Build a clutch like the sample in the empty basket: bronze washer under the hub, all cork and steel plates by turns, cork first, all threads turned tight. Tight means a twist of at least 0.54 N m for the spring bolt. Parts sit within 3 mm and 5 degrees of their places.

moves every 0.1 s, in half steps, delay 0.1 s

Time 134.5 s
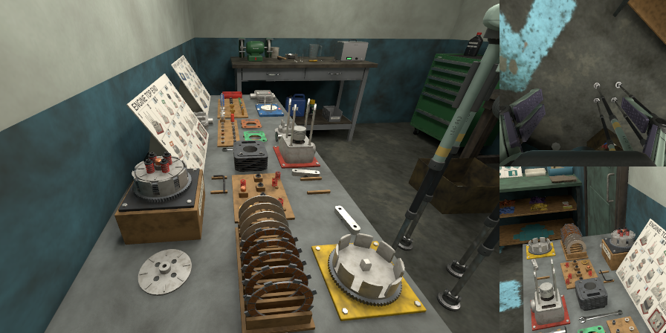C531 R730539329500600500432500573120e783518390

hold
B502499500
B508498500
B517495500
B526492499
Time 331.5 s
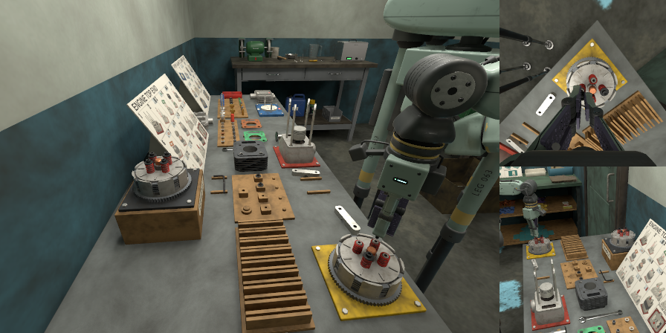C531 R559577329500600501439500421005e648521312

hold
R500510500
R501518502
R500520503
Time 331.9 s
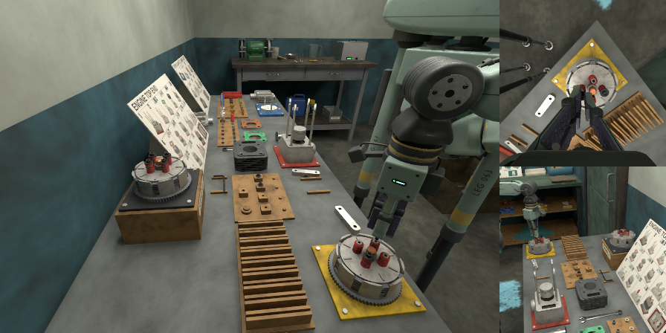C531 R559578329500600500438500421005e648521312

R500516500
R500510500
R500504500
hold
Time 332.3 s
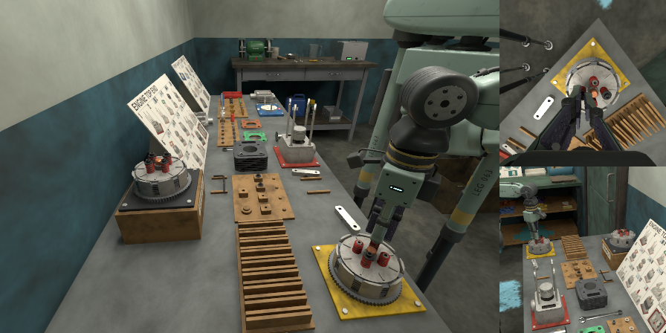C531 R559581329500600500438500421005e648522312

hold
R499506498499548498500
R497506500499596498500
R497506500500616500500e487560472
R498506501500616500500
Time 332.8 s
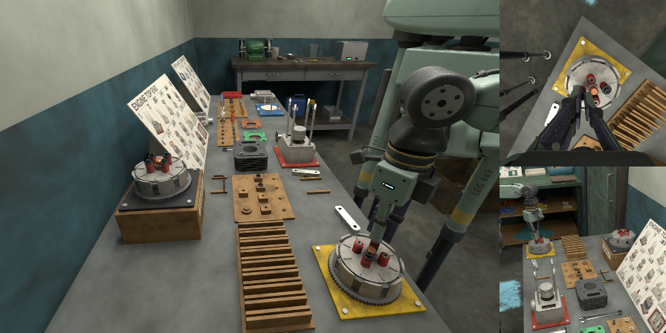C531 R559581329500600500415500447005e646527309

R498506501500614500500e487544482
R500506500500618500500e493522492
R500506500500618500500e497504500
R500506500499616498500e500498500
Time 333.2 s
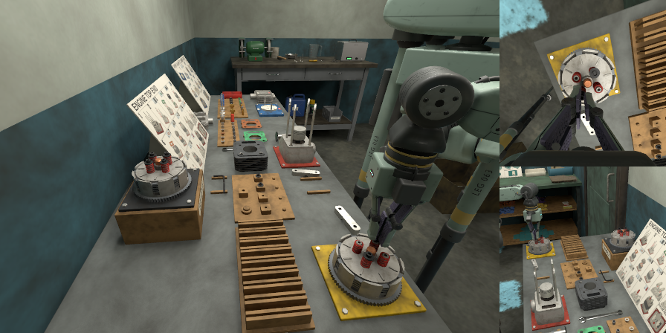C531 R559581329500600500405500531005e644536305

R500506500499618498500e500498500
R500506500500618500500e501498502
R500506500500618500500e502506499
R500506500500618500500e503502500
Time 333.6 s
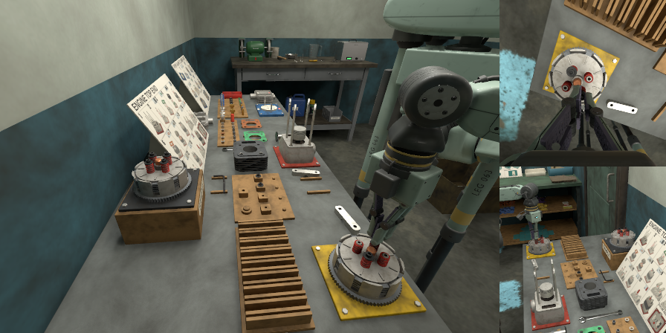C531 R559581330500600500461500592005e644535305

R502506499500616500500e499510498
R502506499500616500500e500506500
R500506497500616500500e504492505
R500506497500616500500e501502502
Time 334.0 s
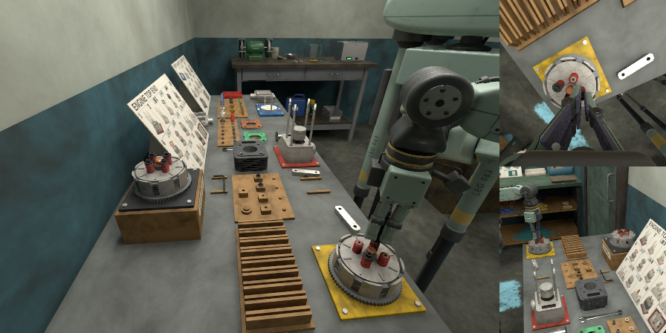C531 R559581330500600500547500588005e645536305

R499506498500616500500e500502500
R499506498500616500500e499504498
R499506498500616500500e502504499
R499506498500618500500e504504499
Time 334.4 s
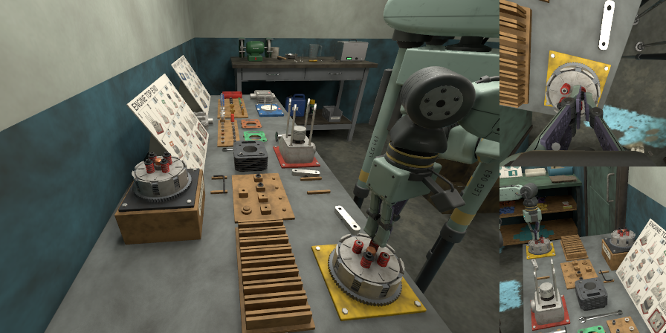C531 R560581329501600500598499522005e645536305

R499506498500618500500e502506499
R499506498500618500500e501498502
R499506498500616500500e501498502
R499506498500608500500e500502500
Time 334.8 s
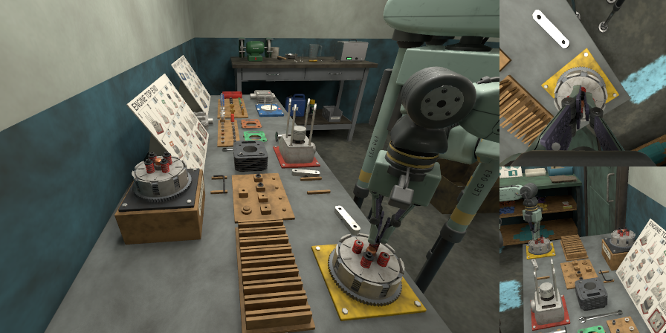C531 R560581329500600500579499438005e645536305

R499506498500570500500
hold
hold
hold
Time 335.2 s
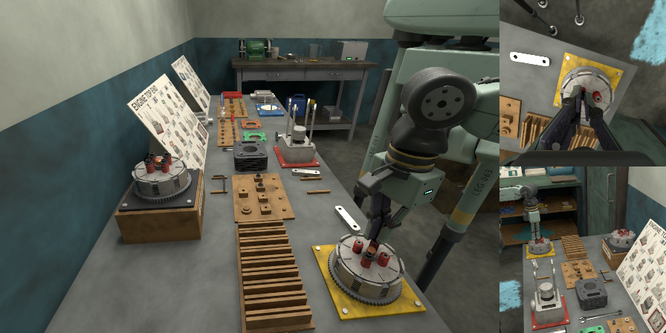C531 R559581329500600500538500408005e645536305

R500500500
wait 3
R500500500500500500510
R500500500500500500506
hold
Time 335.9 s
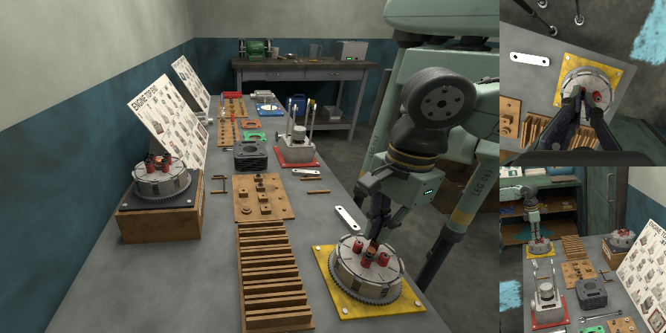C531 R559581329500600500538500408008e645536305

hold
R500500500500482500500
R500500500500438500500e508468512
R500500500500402500500e514444522
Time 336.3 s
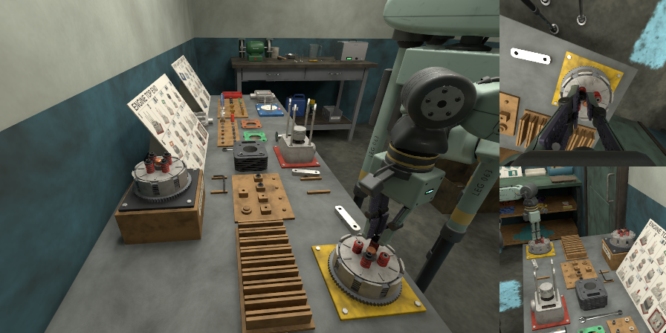C531 R559581329500600500548500413012e645536305

R501500502500386500500
R501500502500386500500e513442528
R501500502500384500500e506468516
R501500502500384500500e501498502
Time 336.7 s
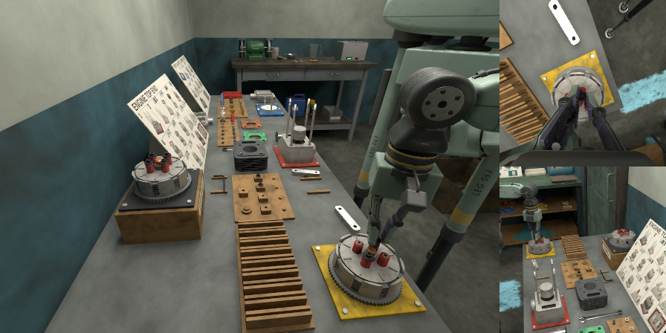C531 R560581329501600499598499478012e647524311

R498500501501384502500e503500500
R498500501498386501500e500500500
R501500502500386500500e497508497
R498502501500384500500e500502497
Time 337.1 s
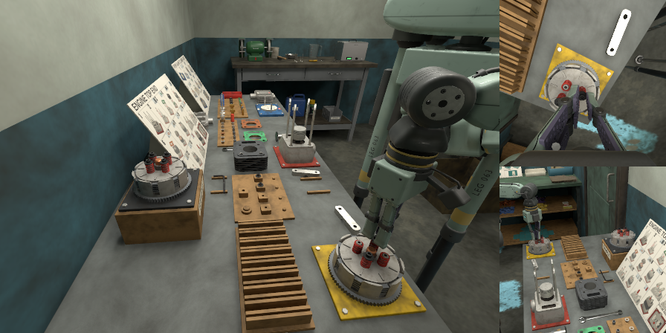C531 R559581330501600499579500561012e648523311

R497500500500384500500e497496500
R498500501500386500500e497498500
R498500501500386500500e501494502
R500500500500384500500e500498500
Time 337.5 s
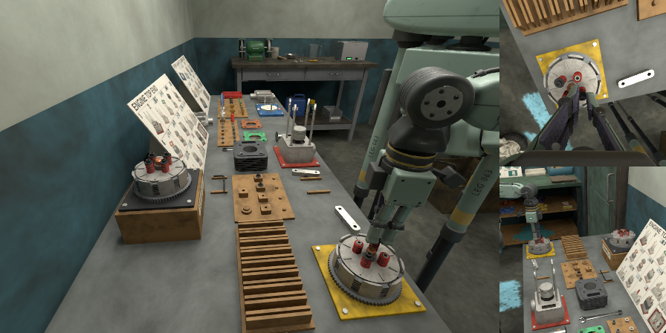C531 R559581330500600500505500600012e647523311

R500500500500384500500e499508496
R497500500500386500500e497504497
R499500498500382500500e496498501
R499500498500384500500e499508496
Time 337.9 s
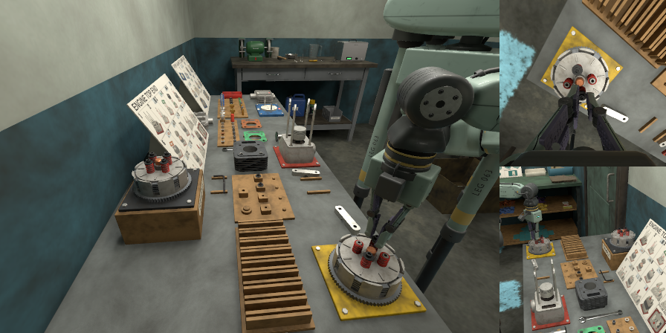C531 R559581330501600500427500568012e647523311

R499500498500382500500e501496502
R499500498500386500500e500494503
R502500499500386500500e502504499
R500500497498386501500e504492505
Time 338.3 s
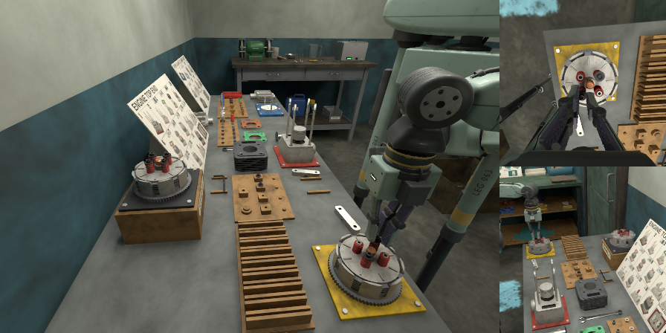C531 R559581329501600500401501487012e647522311

R500502497498382501500e505480512
R500502500500402500500e502490506
R500502500500446500500
hold
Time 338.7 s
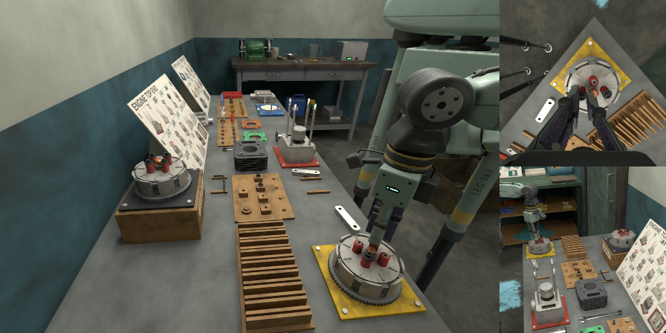C531 R559581329500600500437500422012e647520312

hold
R500500500500500500488
hold
hold
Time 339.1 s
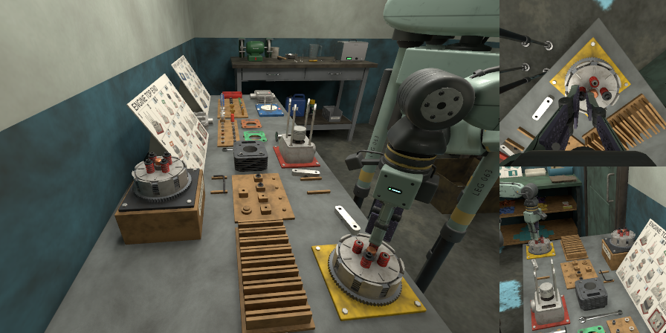C531 R559581329501600500439500421009e647520312

R500500500
hold
hold
R500500500500504500500
